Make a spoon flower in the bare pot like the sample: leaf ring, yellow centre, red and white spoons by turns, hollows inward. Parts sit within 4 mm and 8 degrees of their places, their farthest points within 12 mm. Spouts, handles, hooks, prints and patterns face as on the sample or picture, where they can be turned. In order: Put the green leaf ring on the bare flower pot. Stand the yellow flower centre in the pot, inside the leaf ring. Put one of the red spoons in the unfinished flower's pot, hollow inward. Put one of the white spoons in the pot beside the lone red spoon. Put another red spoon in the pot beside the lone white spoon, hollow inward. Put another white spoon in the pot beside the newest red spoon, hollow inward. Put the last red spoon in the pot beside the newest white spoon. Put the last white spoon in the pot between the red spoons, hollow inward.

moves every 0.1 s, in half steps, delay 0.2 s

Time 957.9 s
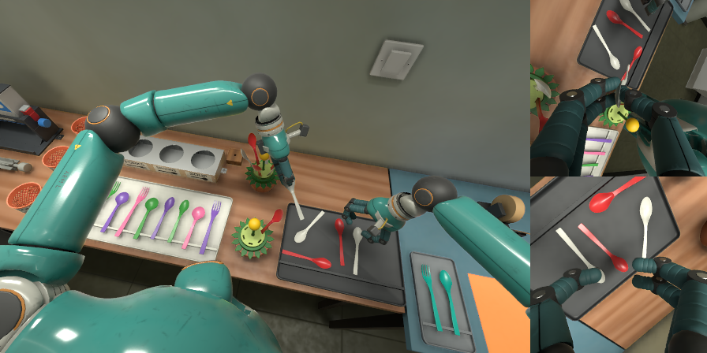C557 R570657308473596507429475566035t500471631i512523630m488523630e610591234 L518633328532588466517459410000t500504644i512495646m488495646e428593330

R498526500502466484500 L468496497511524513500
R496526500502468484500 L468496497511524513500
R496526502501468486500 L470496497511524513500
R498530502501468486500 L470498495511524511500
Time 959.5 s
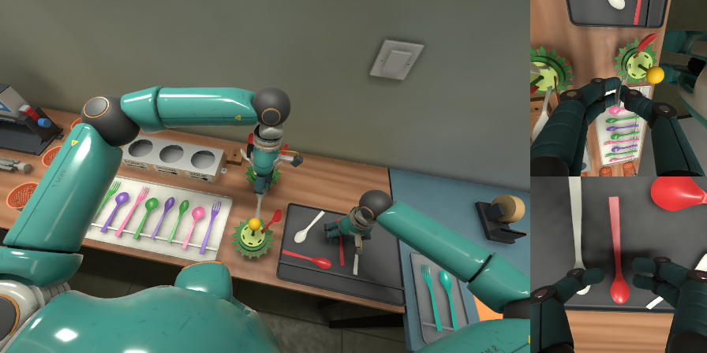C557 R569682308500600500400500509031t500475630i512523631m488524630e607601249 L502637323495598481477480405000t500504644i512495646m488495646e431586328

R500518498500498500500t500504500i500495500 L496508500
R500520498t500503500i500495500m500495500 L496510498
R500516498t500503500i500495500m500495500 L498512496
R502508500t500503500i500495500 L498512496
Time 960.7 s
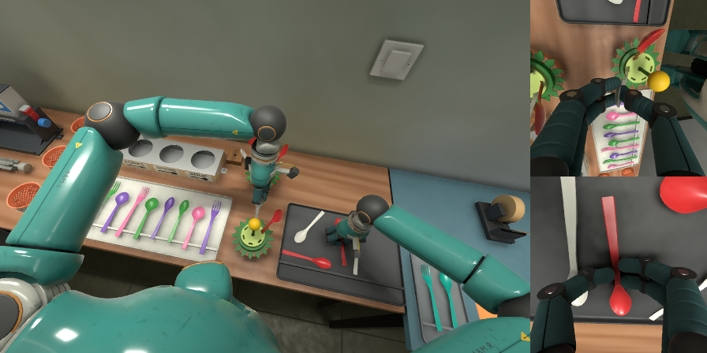C557 R569687308500600500400500508004t500487630i512507631m488509631e607604249 L501645320495598481477480405000t500504644i512495646m488495646e429590329

Rt500503497i500498497m500499498
Ri500498498
R500498500t500504498i500497499m500497499 Lt500478486i500518490m500518490
R500484500i500496499m500497499 L500498500t500492496i500507497m500507497
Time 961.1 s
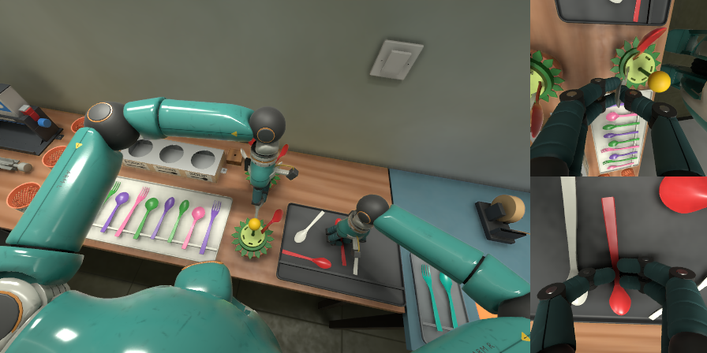C557 R569687308500600500400500508003t500487629i512507630m488508630e607604249 L501645320495598481477480405000t500504644i512495646m488495645e429590329

R500468500502500500500t500504498i500495498 Lt500501500i500499500m500499500
R496456502504494500500t500505497m500496498 L500498500t500502500i500498500m500498500
R492448503506488503500 L500496500t500503500i500497500m500497500
R487450505510484505500 L500490502t500504500i500496500m500496500
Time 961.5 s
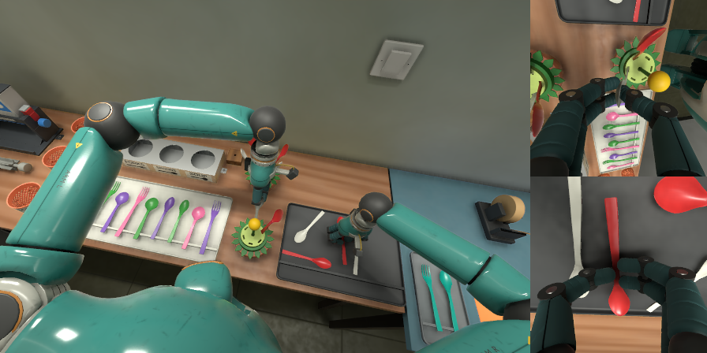C557 R569682308500600501400500507003t500488629i512507631m488507630e608602248 L501645320495598481477480405000t500506645i512493646m488493646e429590329

R483456504512482505500 L502480504498498500500t500514500i500487500m500487500
R483460506512482505500 L505460509494494497500t500519500i500483500m500482500
R481462508512480505500 L509444515490488497500m500485500
R481462506512480505500 L514446517486480497500t500509500
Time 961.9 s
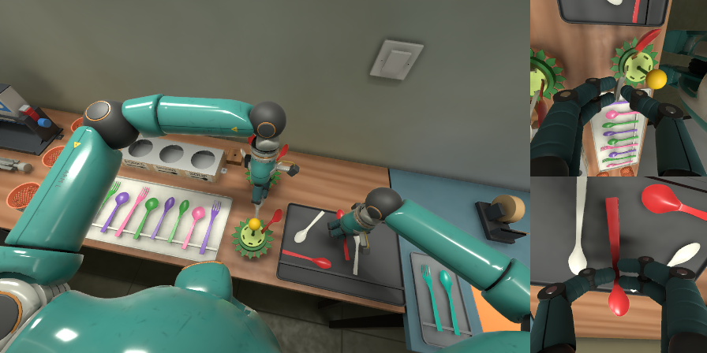C557 R566672309496600508400497495002t500488629i512507631m488507630e608597244 L501642320495598479478479405011t500514645i512486646m488486646e429589329

R481462506512482505500 L521458516480474494500i500496501m500497501
R481462506512482505500 L525468514478472494500
R483462508512480505500 L529476515479472492500
R481462508512480505500 L533480515479470492500
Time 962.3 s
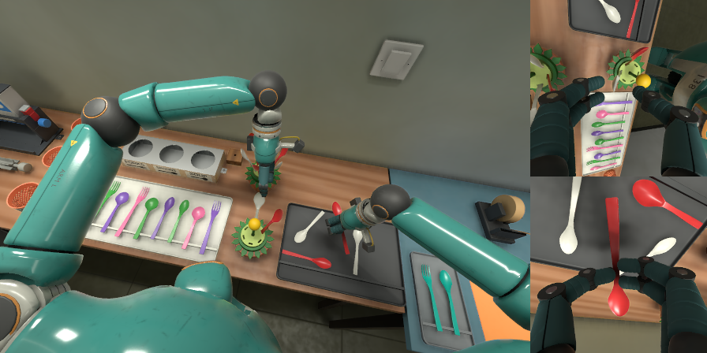C557 R562663310491598516402494480002t500488629i512507631m488507630e609594241 L505631324503594467493468406035t500527645i512474646m488474646e430587329

R481462506512482505500 L533482515478470494500
R483462506512482505500e499482488 L531482515480472494500
R483462508512480505500 L531482515481472492500
R481462508512480505500 L533482515479472492500
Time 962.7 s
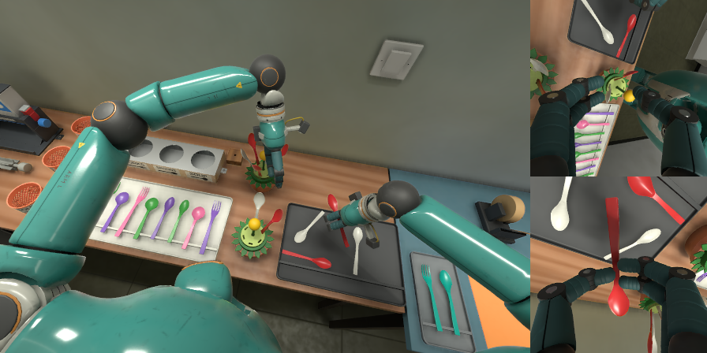C557 R558655312485596523406493465002t500488629i512507631m488507630e609592239 L512626327516588455511453413036t500527645i512474647m488474647e433589328

R481462506512482505500 L533482515479472492500
R481460506512482505500 L531482515479470492500
R481462508511480507500 L531482513479470492500
R481462508511480507500 L531482513478472494500
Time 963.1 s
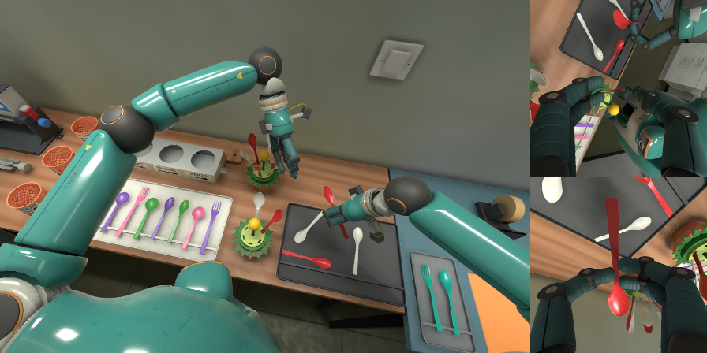C557 R554647314479594528412494453002t500488629i512507631m488507630e609589237 L519622329529580447524440423036t500527645i512474647m488474647e436591328

R483462506510482505500t500506497i500494497 L533484513478472494500
R483462508512482505500 L533486511479472492500
R483464508512482505500 L529492507481472492500
R485470507510484503500 L522500498484478494500
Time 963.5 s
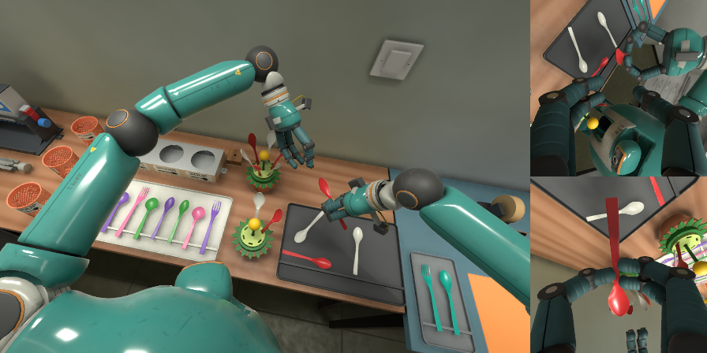C557 R549637316469590532421495438002t500488630i512507631m488507630e609587236 L527618333547567443538426444036t500527645i512474647m488474647e437593328

R490478503506488503500 L515508491488484497500e479512506
R494490501 L509508493494490497500e485504505
hold
hold
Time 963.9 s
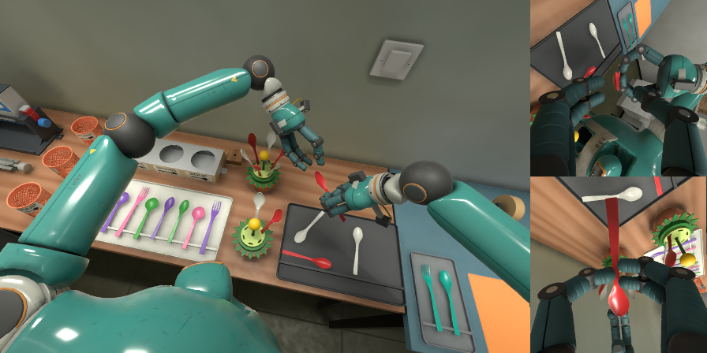C557 R546632317464587534428497430002t500488630i512507631m488507630e608587236 L532618332558560444543420458036t500527645i512474647m488474647e434597329

hold
hold
hold
L502506496498498504500t500496501i500506500m500506500
L503512490493496507500
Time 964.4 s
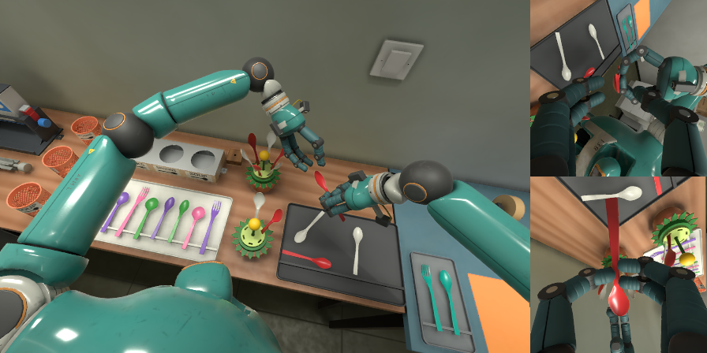C557 R546632317464587534428497430002t500488630i512507631m488507630e608587236 L532618332558559445543420459036t500527645i512474647m488474647e433597330

L506520484491494513500t500496500
L508524481490492517500t500494500i500506500m500506500
Rt500506496m500498499 L512522481488490517500t500494500i500506500m500506500
L514520483488490517500i500506500m500506500
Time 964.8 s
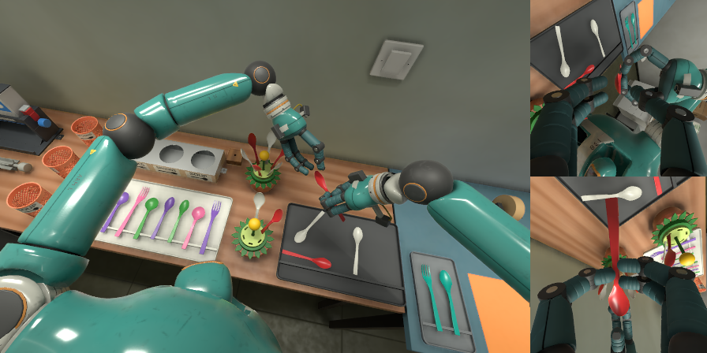C557 R546632317464587534428497430002t500488630i512507631m488507630e608587236 L533621330556560444548421463027t500523646i512479647m488479647e434597329

L513514487491494511500t500494500i500506500m500506500
L509508491495496506500t500494500i500506500m500506500
L505506494t500494500i500506500m500506500
L500502498500500502500t500494500i500506500m500506500
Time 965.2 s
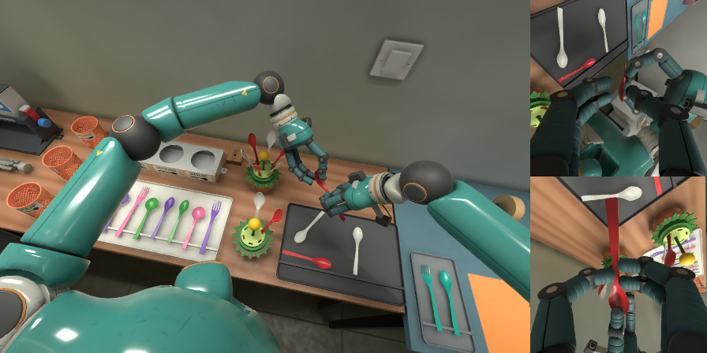C557 R546632317464587534428497430002t500488630i512507631m488507630e608587236 L535625326553562442559424473015t500517646i512485647m488485647e437598329

L500500500t500494500i500506500m500506500
Lt500494500i500506500m500506500
Lt500495498i500504498m500504498
Lt500486492i500511494m500511494
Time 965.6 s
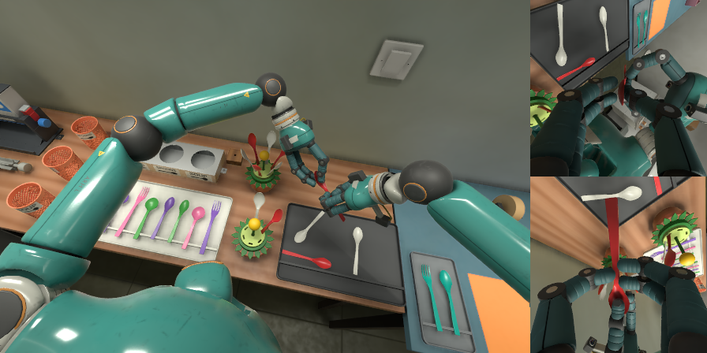C557 R546632317464587534428497430002t500488630i512507631m488507630e608587236 L536626325552563442561425474001t500510646i512492647m488492647e438598329

R500498500502500500500 Lt500475484i500519489m500520489
Lt500470478i500524485m500525485
Lt500471480i500523487m500524486
R500502500t500505497i500496498m500498499 Li500523487
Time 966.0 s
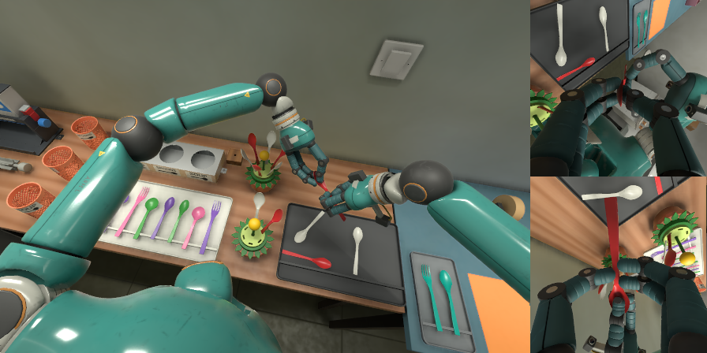C557 R546631317464586535428498430002t500488630i512507631m488507631e608587236 L536626325552563442561425474000t500506644i512495646m488495646e438598328

Rt500502499i500498499m500499500
Rt500499500i500501500m500501500
Rt500498500i500502500m500502500
Rt500496500i500504500m500504500
Rt500495500i500505500m500505500
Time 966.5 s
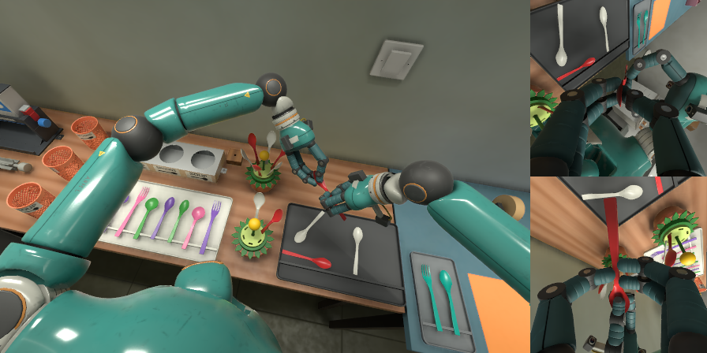C557 R546631317464586535428498430003t500487630i512507631m488507631e608587236 L536626326552563442561425474000t500506644i512496645m488496646e438598328

R500500500t500492500i500509500m500508500
Rt500495500
Rt500498500
Rt500502500
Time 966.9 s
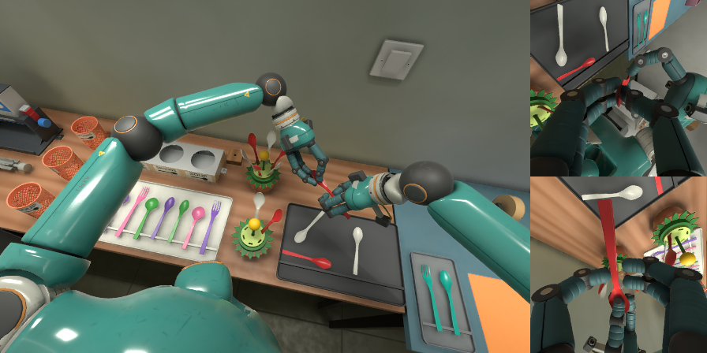C557 R546631317464586535428498430016t500481630i512513631m488513631e608587235 L536626326552563442561425474000t500505644i512496645m488496646e438598328

hold
hold
R507486495498502500500t500497500i500504500m500504500
R515472487496504500500t500494500i500506500m500507500 L496498502
R524468482494512497500 L480486504504500502500
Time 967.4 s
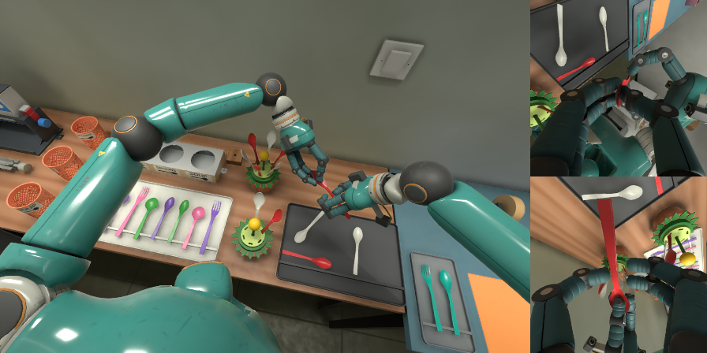C557 R546631317464587534428497430018t500482630i512517631m488517631e608587235 L536626326552563442561425474000t500505644i512496645m488496646e438598329

R530480479490518495500 L461474508508502505500
R532504481488522495500 L439458512513504507500
R532528485486526495500 L422448517515504511500
R531544487484526494500 L416444518517506512500
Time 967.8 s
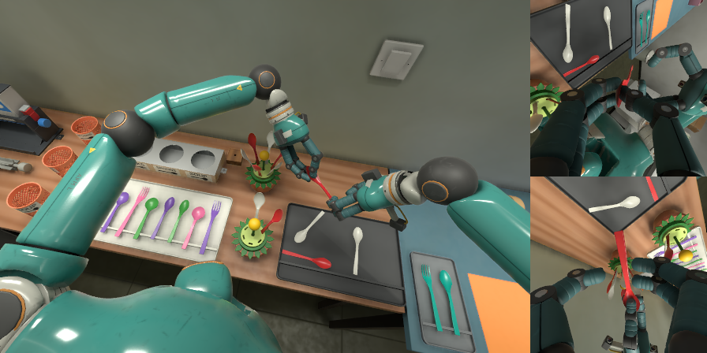C557 R552626313469589533421495438030t500476630i512523631m488523631e608584231 L530622327550566444562428470000t500505644i512496645m488496646e434595329

R531550487484526496500 L414444516517506512500
R531552487486526497500 L414444514517504512500
R531552487486526495500 L416446512517504514500
R533552487486526495500 L423458509517506514500e457456486
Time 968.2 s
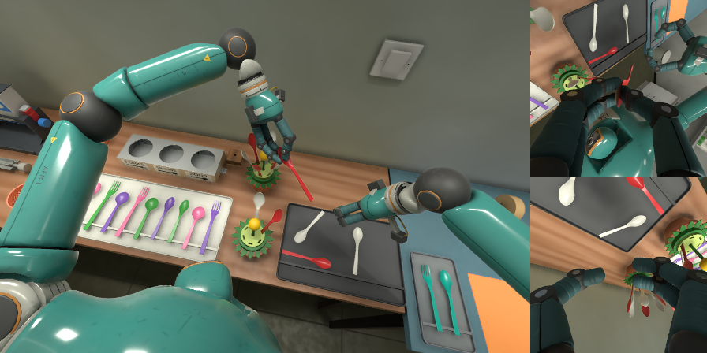C557 R558634310477593529412492454031t500476630i512523631m488523631e609585229 L513611331543576451566437460000t500505644i512496645m488496646e422585329

R533552489486526495500 L431474505517506512500e457464486
R533552489486526495500 L440494498517506512500
R531552489486526495500 L447514491517504514500
R531552489484526494500e501506512 L456534482515504513500m500524485
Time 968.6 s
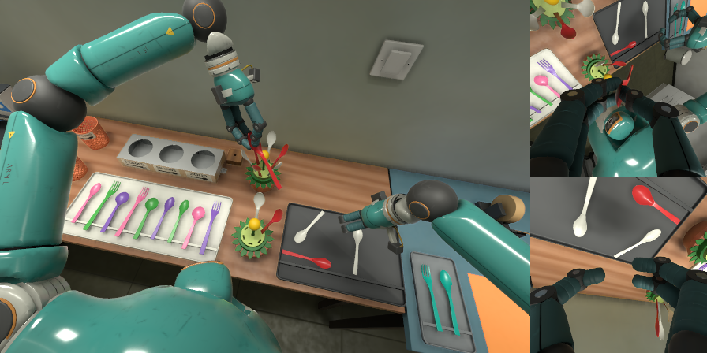C557 R566646307485596523404492473031t500476630i512523631m488523631e609586228 L496602333534585461570449450000t500505644i512496645m488496646e411576326

R531552489484526494500 L466550477517506512500
R531550489486524495500 L473570471517506512500
R531550489486526495500 L479578466517504512500
R529554489486526495500 L483586464517504512500e482508498
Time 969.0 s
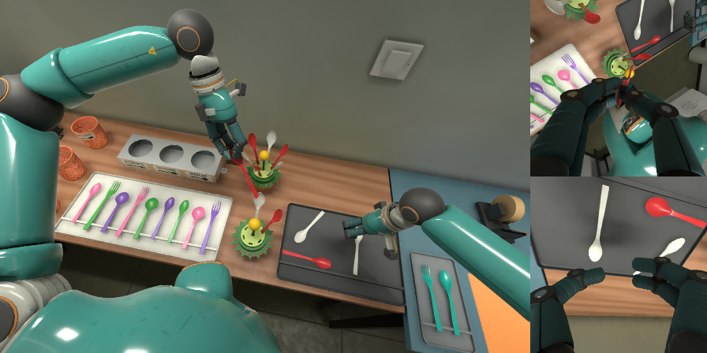C557 R574659304493599513400494496031t500476630i512523631m488523631e610588230 L485611329524593473572464440000t500505644i512496645m488496646e402575325

R525558490486524495500 L487582465517504512500
R519562494488522495500 L495570465515504511500
R512562497490520495500 L505558470513504509500
R506552499494512497500 L510540479509504507500
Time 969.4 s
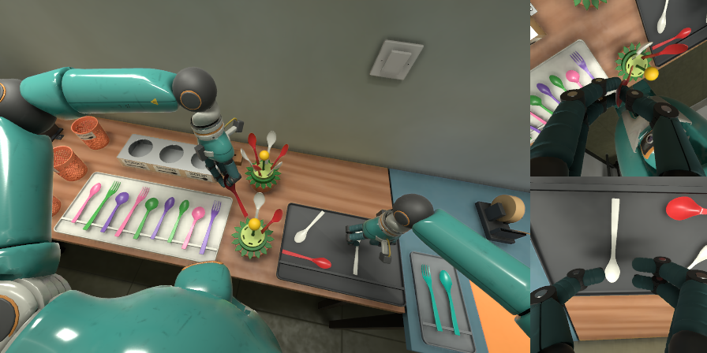C557 R580671302498600504401498516031t500476630i512523631m488523631e610592233 L481629321514598485573479435000t500505644i512496645m488496646e398577325

R502538498 L507524489
R500520498 L505510494
R500506500
hold
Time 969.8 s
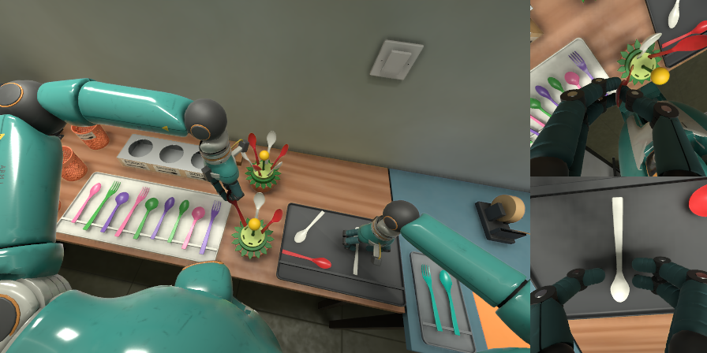C557 R581682301500600500403500523031t500476630i512523631m488523631e610598238 L483637318510599490572486432000t500505644i512496645m488496645e402578326

hold
R498508500500502500500t500507500i500495500m500496500 L498504500
R498516498m500495500 L498506500
R498520498500504500500i500495500m500495500 L498510500
R500518500i500495500m500495500 L498512498
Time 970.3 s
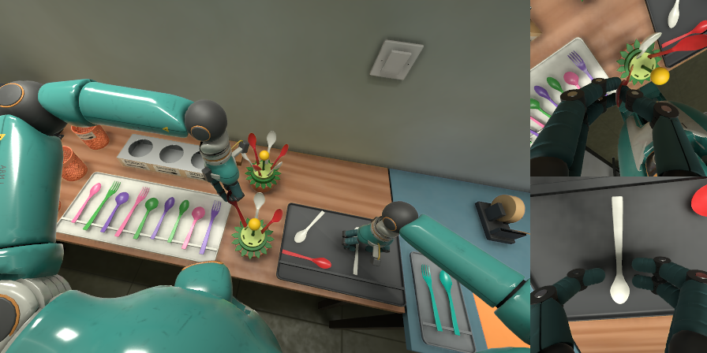C557 R581683301500600500403500523029t500477630i512522631m488523631e610598238 L483637317510599490572486432000t500505644i512496645m488496645e402579326

R500514500t500502500i500495500m500495500 L500516496500498500500
R500508500i500495500m500495500 L505518494
Rt500503500i500495500m500495500 L507520493
Rt500504500i500495500m500495500 L509522491502500498500
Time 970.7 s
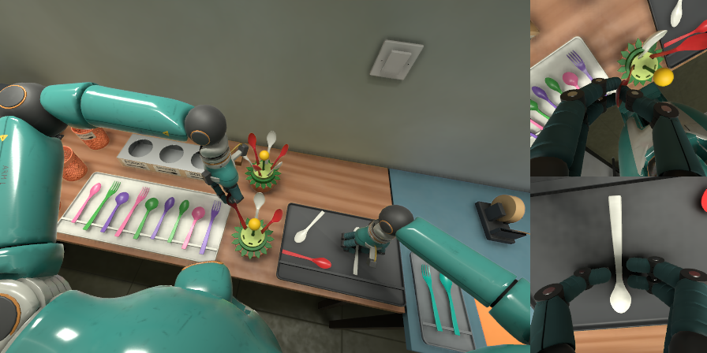C557 R581686301500600500403500525017t500483630i512516631m488517631e610600239 L482640317510599490572486432000t500505644i512496645m488496645e402580327

Ri500495500m500495500 L507520493
Rt500504500i500495500m500495500 L505516494
Rt500504500i500494500m500495500
Rt500504500m500495500
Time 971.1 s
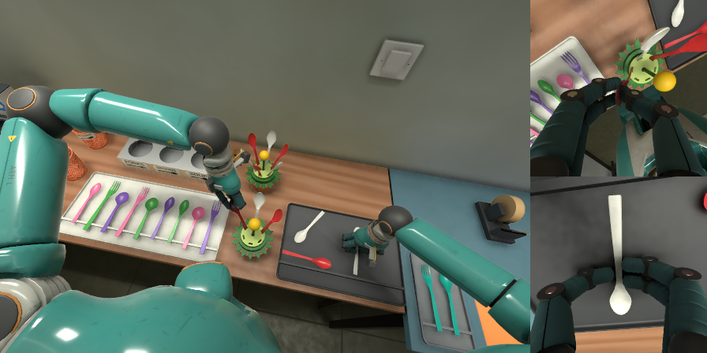C557 R581687301500600500403500525009t500486630i512511631m488512631e610600239 L484644315511599491572486432000t500505644i512496645m488496645e403582328

Rt500500499i500499499m500499499
R500502500t500502497i500498497m500498498 L500500500
R500500500t500503496i500497497 Lt500478487i500518491m500519490
R500486500t500504497m500497498 Lt500492496i500506497m500507497
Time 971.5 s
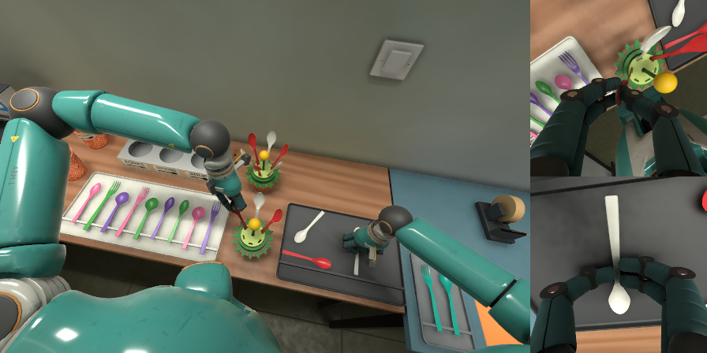C557 R581687301500600500403500525003t500488631i512508632m488508632e610600239 L484645315511599491572486432000t500505644i512496645m488496645e403582328

R498468500500498500500 L500498500t500501500i500499500m500499500
R489450505504490504500t500505498i500496498 Lt500502500i500498500m500498500
R479440508507482509500m500496499 L500496500t500503500i500497500m500497500
R465438513509474513500t500506497i500495498m500496498 L498490502t500504500i500496500m500496500
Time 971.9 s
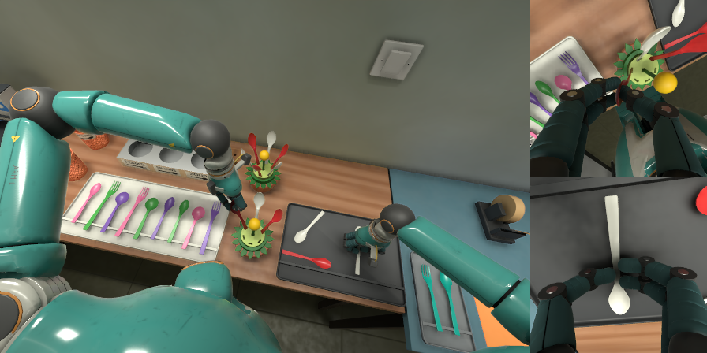C557 R581683301500600500403500524003t500488629i512507630m488508630e610599238 L484645315511599491572486432000t500507644i512495646m488495646e403582328

R454440518511470515500 L498478504498498500500t500514500i500486500m500485500
R448440519513470515500 L499458508494498497500t500517500i500482500m500481500e491480493
R446440521513470513500e495478506 L503440512489496493500t500514501
R446442519513468513500e495484510 L512438519483492488500t500508501i500491501
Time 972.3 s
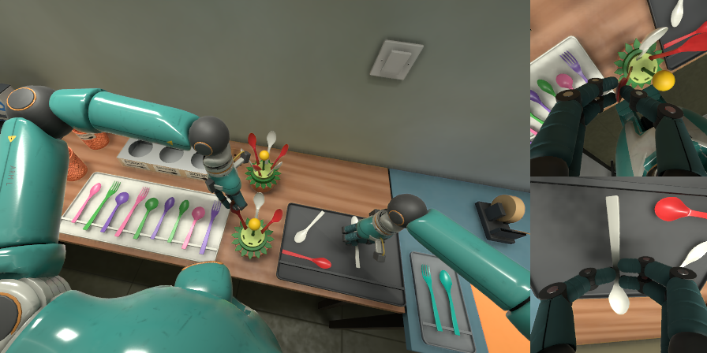C557 R573670304491599506401490506002t500488630i512507630m488507630e610594235 L484643315511599490573485433005t500512645i512490646m488490646e403581327

R446442521513468515500e495492514 L522442526477492486500
R448444521511470515500 L531452533473492485500
R448440523511470515500 L539452538473490483500t500501500
R448444521511468515500 L541458538473490483500
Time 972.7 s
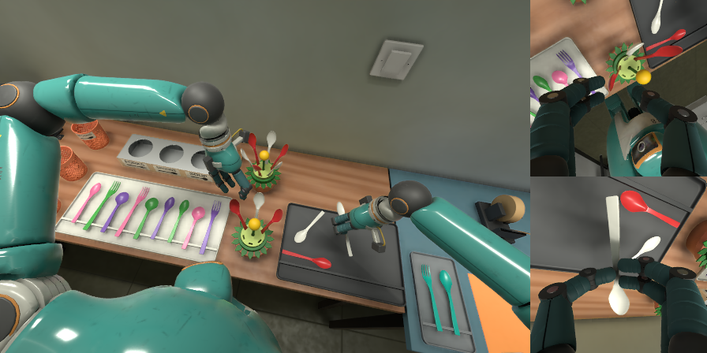C557 R563658308480597512403482484002t500488630i512507630m488507630e609591237 L486631318518597481574474438034t500526645i512475646m488474646e401579326

R446442521513468515500 L543458536475490484500
R446442521513470515500 L543458538475490484500
R448442521513470515500 L543456538475490484500
R448442521513470515500 L543458538473490485500
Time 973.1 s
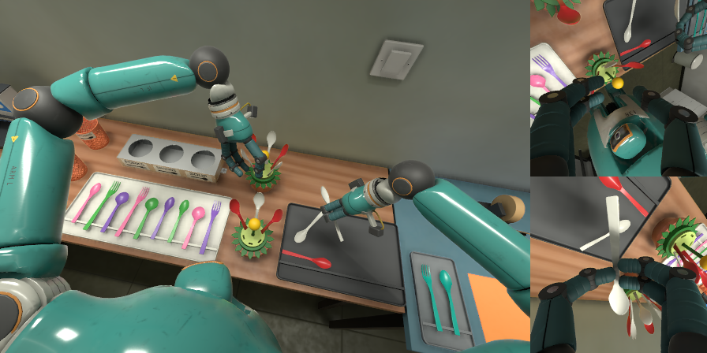C557 R549644313465593514414474457002t500488630i512507630m488507630e608591242 L496620327533587462573451453036t500527646i512474647m488474646e406582328

R448442523511468515500e486496541 L543460536473490483500
R446442523511468513500 L541466530475490484500
R448444521511470513500 L538474522475490484500
R458454516511476511500 L529488509481492488500
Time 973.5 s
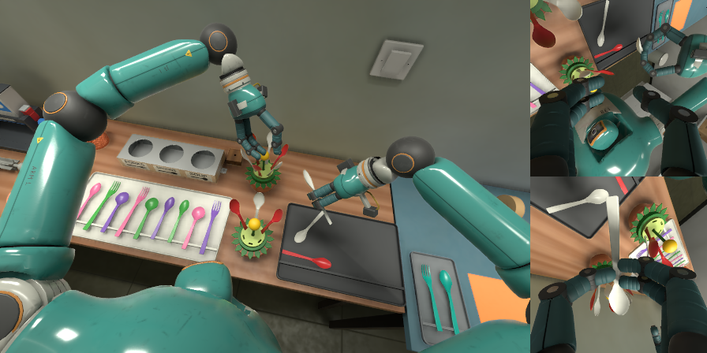C557 R537631318452587512430470436002t500488630i512507630m488507630e606590250 L506610335546573449570435470036t500527646i512474647m488474646e416586330

R469468511507484509500 L520502498487494491500
R483484506503492506500 L511504495492496495500
hold
R500500500
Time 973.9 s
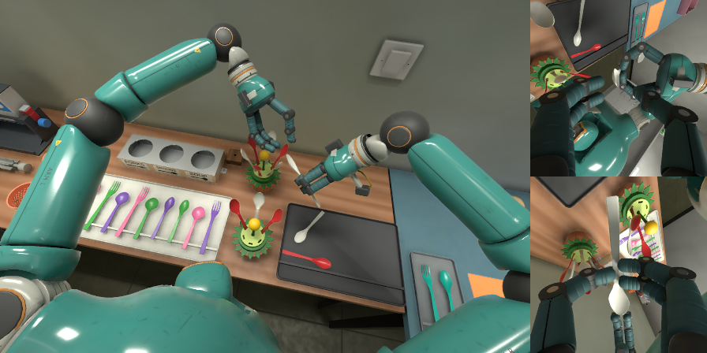C557 R528621322444582509444470423002t500488630i512507630m488507630e602591258 L512606337554561442565426483036t500527646i512474647m488474646e420590331

hold
hold
hold
L500508496496498504500t500495500i500506500m500504501
L501514488491494509500
